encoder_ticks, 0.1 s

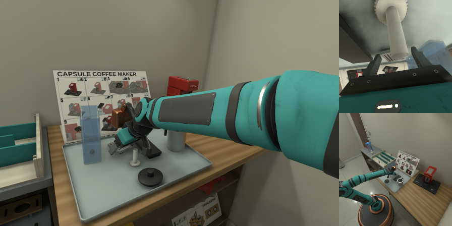R joints 11 -22 131 21 36 -33, 544 -49 888, 60 10 -79, -15 99 1, 82. Camera 28 239 1250, 66 -67 -34, -68 -73 9
2178,1802,3544,2291,2458,1668,82

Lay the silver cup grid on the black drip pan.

2177,1803,3544,2291,2458,1668,42
